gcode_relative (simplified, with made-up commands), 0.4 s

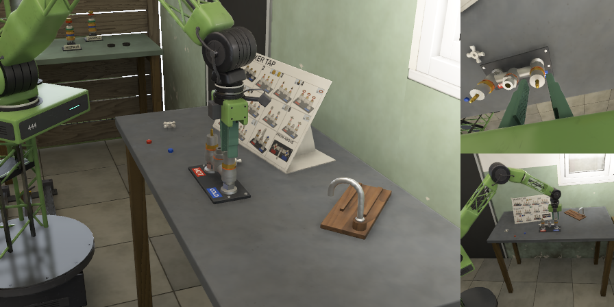R 943 -233 102, 0 0 -100, 71 -70 0, 33. Base. Camera 1435 -1300 616, -38 83 -40, 91 42 0

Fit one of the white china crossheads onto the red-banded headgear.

G91 G1 X-6.9 Y16.6 Z36.0 A0.0 B-0.1 C-1.0 S54.2
